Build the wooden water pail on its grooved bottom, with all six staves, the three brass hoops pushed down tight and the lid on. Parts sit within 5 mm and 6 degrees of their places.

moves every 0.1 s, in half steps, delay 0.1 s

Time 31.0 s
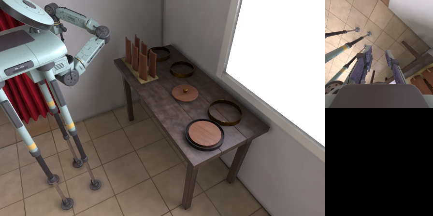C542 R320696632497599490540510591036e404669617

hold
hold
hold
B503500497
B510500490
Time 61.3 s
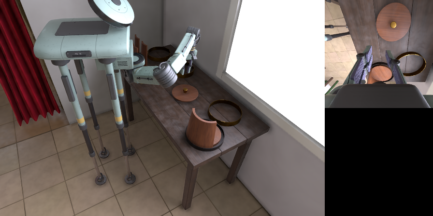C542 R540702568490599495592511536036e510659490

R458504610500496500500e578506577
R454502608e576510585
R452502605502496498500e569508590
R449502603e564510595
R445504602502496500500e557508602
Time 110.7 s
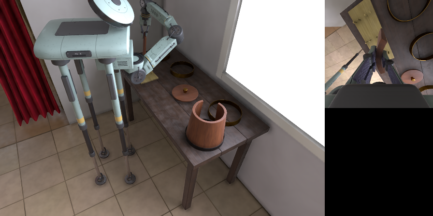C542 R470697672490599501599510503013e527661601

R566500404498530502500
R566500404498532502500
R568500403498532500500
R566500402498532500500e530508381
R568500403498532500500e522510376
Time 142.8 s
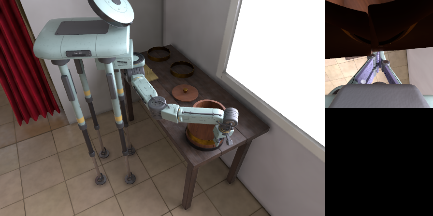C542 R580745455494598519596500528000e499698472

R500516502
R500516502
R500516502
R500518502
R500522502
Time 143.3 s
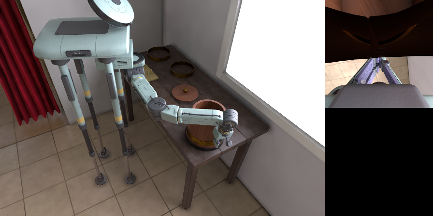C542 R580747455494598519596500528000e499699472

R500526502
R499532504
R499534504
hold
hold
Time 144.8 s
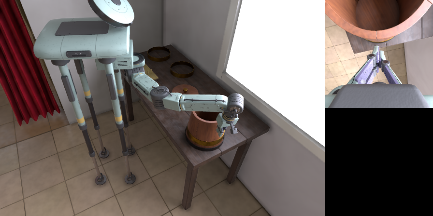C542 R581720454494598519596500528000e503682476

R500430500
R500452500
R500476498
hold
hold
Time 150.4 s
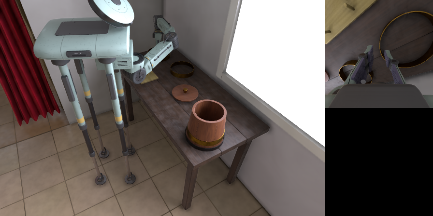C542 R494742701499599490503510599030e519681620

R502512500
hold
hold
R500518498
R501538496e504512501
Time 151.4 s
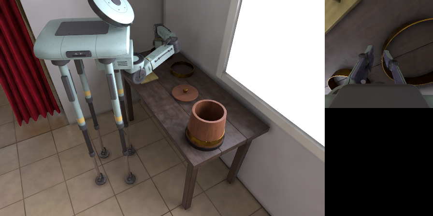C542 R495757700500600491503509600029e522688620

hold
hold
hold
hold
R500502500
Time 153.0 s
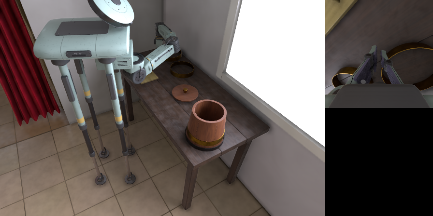C542 R498752701499600490512510599013e522687619

R547492521500560500500e495498503
R538502517500550500500e495500503
R526502511500536500500
R513502506500520500500
R506500503
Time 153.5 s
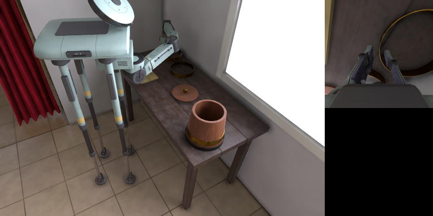C542 R507750705494599491551510585030e520686620

hold
hold
R498514498
R498528498
R499538496
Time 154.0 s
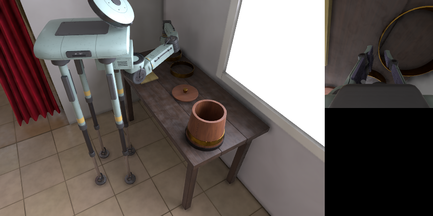C542 R508752705494599491552510585030e520687620

R498538498
R498534498
R498528498
R498518498
hold
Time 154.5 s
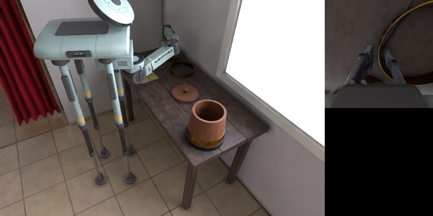C542 R507760704494599491552510585030e522692620

hold
R500498500500500498470
hold
hold
hold
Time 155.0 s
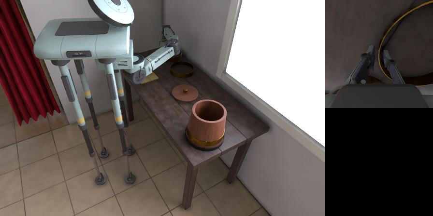C542 R507761704495600492552510585018e522692620

hold
hold
hold
hold
hold
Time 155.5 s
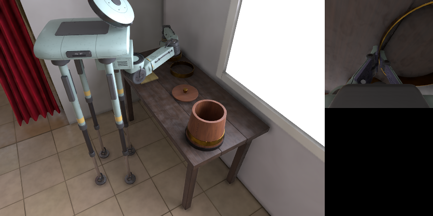C542 R507761704495600492552510585002e522692620

hold
hold
hold
R502478498e501482496
R504454491500502500500e506468489
R510434465502510500500e529452465
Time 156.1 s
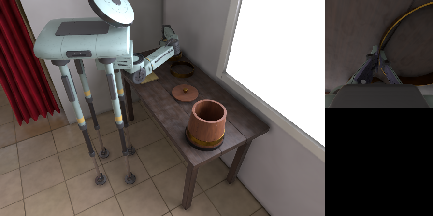C542 R507758704495599491552510585002e522691620

R515430438502520500500
R524438411502528500500
R527450395500532500500e565456398
R528460391498534500500e556456394
R528460391498534500500e546456392
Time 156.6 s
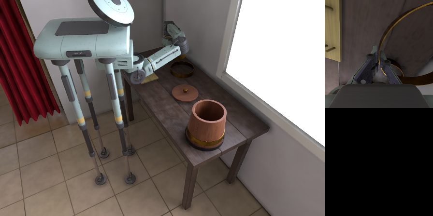C542 R512744685494600494569509572002e534679603

R528460389500534500500e539458387
R526460389500534500500e535476384
R528460391500534500500e531492386
R528460391498534500500e523490384
R528460389498534500500e517496383
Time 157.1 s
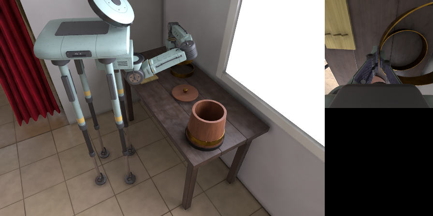C542 R519733657493600497587508548002e544672574

R528460391498534500500e511506384
R530460390500534500500e501502380
R531458388500534500500e488488376
R529458387498534500500e477480378
R528460389498534498500e468482382
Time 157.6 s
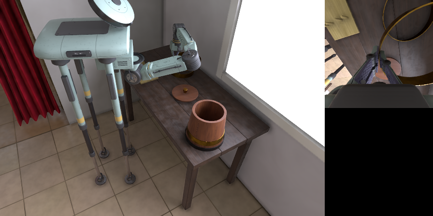C542 R527723629492600499598508520002e545670543

R528460391498534498500e460484385
R529460387498534498500e452490386
R528460391498534500500e446492393
R530460392498534500500e441494398
R530458390498534500500e435496401
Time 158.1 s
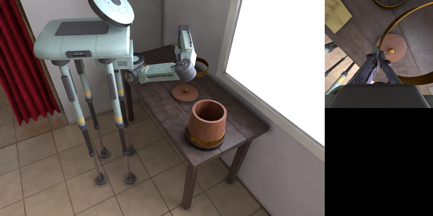C542 R534713601493600501599507490002e535667514

R528458389498534500500e431500408
R528462389498534498500e426496417
R531464388498536498500e415488422
R531468386498536498500e413492429
R531472388498534500500e422502439
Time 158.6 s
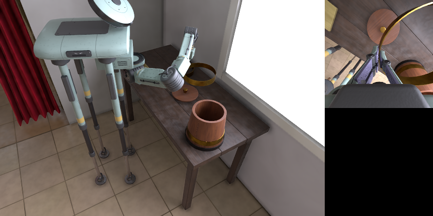C542 R541704573494600503591507460002e517666491

R531480388498534500500e428510446
R531484386498534498500e431512453
R529490383498534498500e432512459
R529494385496534497500e428496469
R531500384496536499500e425482476
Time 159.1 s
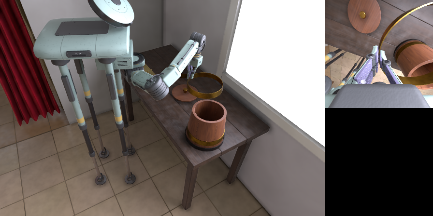C542 R549700544495600505576507435002e498669477

R531502386496534499500e436486482
R531506386498534498500e450502483
R530508392498532498500e462510485
R524506413496526497500e475506491
R515506440496518499500e487504496
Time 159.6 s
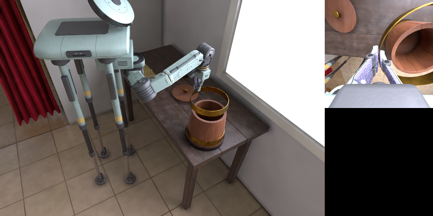C542 R556701515497600506553507415002e483668472

R510502469e494498499
R504500489e498498500
hold
hold
hold
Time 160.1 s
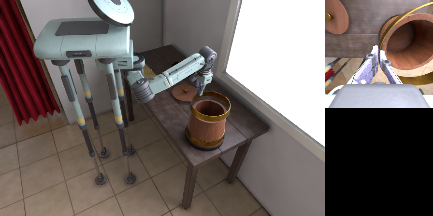C542 R558701509497600505548505413002e481669471

hold
R502518502500502500500
R504534501502502502500
R504544501504500503500
R502538500502500502510
R500524500500500500500
R500508500
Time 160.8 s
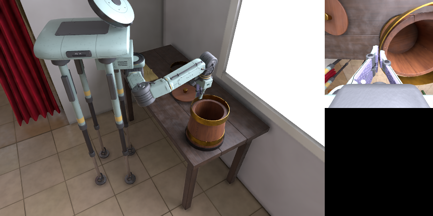C542 R558709509495600507547508412005e482674470

hold
hold
hold
R500480500500508500484
R500464500500520500500e492468509
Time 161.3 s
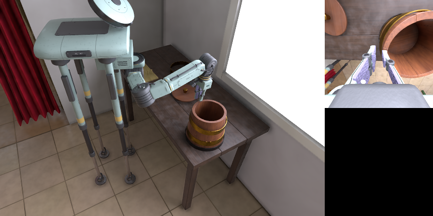C542 R558710509496600507547508412016e482674470

R496464499498540498500
R494480501496558497500
R491494503496570499500
R491500504496572499500
R489500504496572499500e482490501
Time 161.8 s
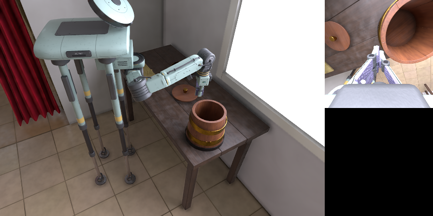C542 R557704510500600505504505400000e478667471

R491500504498572500500e484490501
R491500503498574500500e490498498
R491502503496574501500e494498499
R491500504496572501500e494494501
R491506504496570501500e500502500
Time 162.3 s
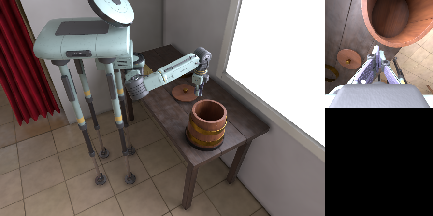C542 R555704511502600501444502417000e474665472

R491528503498562502500e497512495
R494552501500550502500
R496560499500530502500
R500550498
R502530498
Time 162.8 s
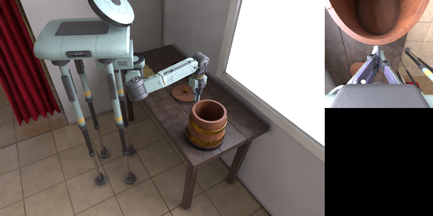C542 R553714511501600499415500448000e473667471

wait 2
R500500500
hold
R500504500
R500510500
R500514500
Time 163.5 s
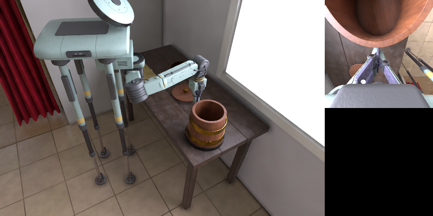C542 R553717511501600499415500448000e474669470

R500512500
R500512500
R500514500
R500514500
R500514500
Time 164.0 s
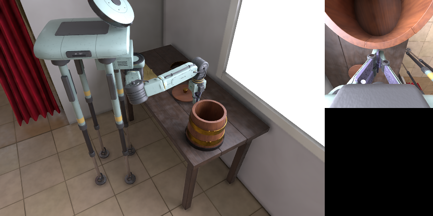C542 R553720511501600499415500448000e474670470

R500514500
R500516500
R500514500
R500514500
R500514500
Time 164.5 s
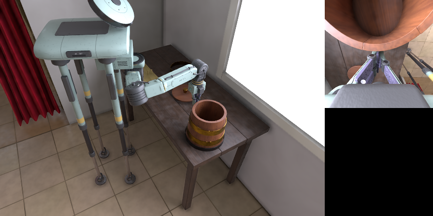C542 R553723511501600499415500448000e474672469

R500514500e498498500
R500514500
R500514500
R500514500
R500514500
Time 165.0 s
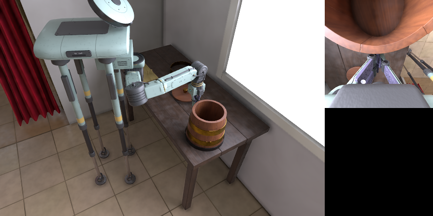C542 R553726512501600499415500448000e473672469

R500514500
R500514500
R500514500
R500514500
R500514500
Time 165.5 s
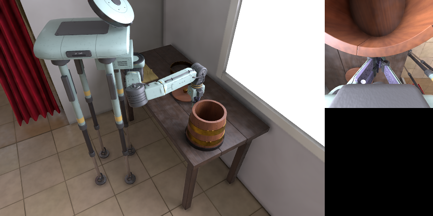C542 R552729512501600499415500448000e474674468

R500516500
R500520502
R500524500
R500528500
R502532500502500502500
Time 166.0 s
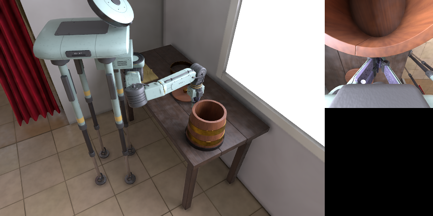C542 R552730512502600498415501448000e473674468

R502536500
R502504498500500500500
R502502498504500503500
hold
R500504500
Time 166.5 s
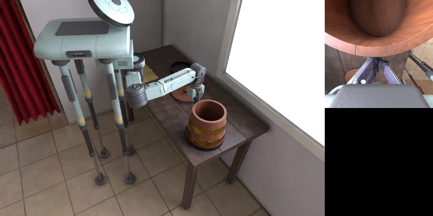C542 R553730512502600497415501448000e473674468

hold
hold
R497484504502500502500
R497458506
R499424504e500462512
R500402500e499454516
